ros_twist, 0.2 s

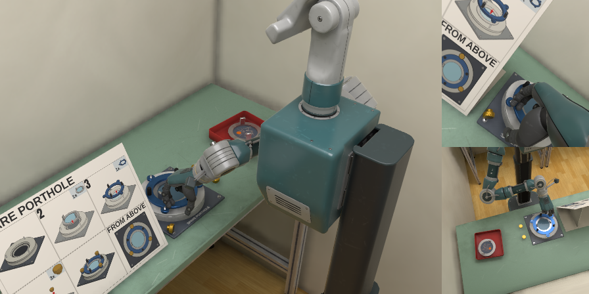R 399 30 67, 1 9 -100, 100 9 2, 41, tips 15 19 124, 24 74 126, 7 75 125, -10 41 66, -21 40 59. Base. Camera -365 871 1112, 48 -64 -60, -78 -62 3

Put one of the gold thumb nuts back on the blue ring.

twist: {linear: {x: -0.006, y: 0.067, z: -0.001}, angular: {x: 0.00, y: 0.00, z: 0.00}}
gripper: {position: 0.041}
thumb: {thumb_x: 0.000, thumb_y: 0.000, thumb_z: 0.000}
index: {index_x: 0.000, index_y: 0.000, index_z: 0.000}
middle: {middle_x: 0.000, middle_y: 0.000, middle_z: 0.000}
ring: {ring_x: 0.000, ring_y: 0.000, ring_z: 0.000}
little: {little_x: 0.000, little_y: 0.000, little_z: 0.000}
cmd_vel: {linear: {x: 0.000, y: 0.000}, angular: {z: 0.00}}
